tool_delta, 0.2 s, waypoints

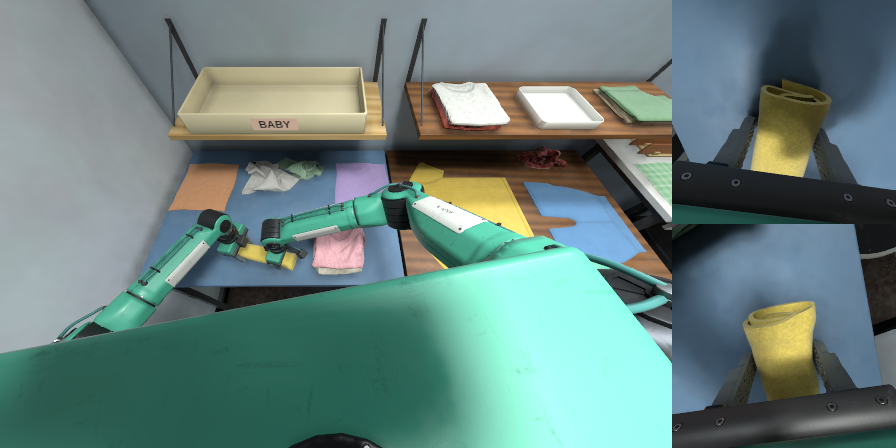R -201 787 307, -10 100 2, -22 -1 -97, 62. L -341 789 336, 10 99 -2, 22 0 98, 61. Base. Camera 807, 0 87 50, 100 0 0

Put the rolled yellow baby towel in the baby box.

R500500500500500500497 L500500500500501500497 B500500500
